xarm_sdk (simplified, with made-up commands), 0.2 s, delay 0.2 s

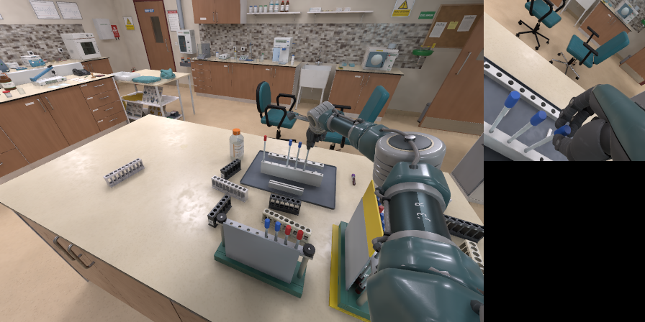R 627 -652 212, 4 -4 -100, 63 -78 6, 4, tips 16 40 123, 22 61 124, 3 57 121, -10 40 66, -21 39 59. Base. Head -29 35. Camera 131 -49 654, 71 -39 -58, -48 -88 0
arm.set_servo_cartesian([627.2, -651.9, 212.2, 176.7, -0.5, 38.9])
arm.set_gripper_position(34)
arm.move_thumb(16.2, 40.1, 123.3)
arm.move_index(22.0, 60.8, 124.5)
arm.move_middle(3.2, 57.0, 120.8)
arm.move_ring(-9.8, 40.1, 66.1)
arm.move_little(-21.2, 39.2, 59.3)
base.move(0.0, 0.0, 0.0)
head.move(-28.6, 35.5)

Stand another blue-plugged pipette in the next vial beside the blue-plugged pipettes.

arm.set_servo_cartesian([626.9, -651.4, 256.4, 176.7, -0.4, 38.9])
arm.set_gripper_position(0)
arm.move_thumb(17.0, 49.8, 119.6)
arm.move_index(21.5, 54.8, 122.6)
arm.move_middle(4.2, 54.1, 119.8)
arm.move_ring(-9.9, 40.0, 66.2)
arm.move_little(-20.8, 39.1, 58.9)
head.move(-28.5, 35.4)
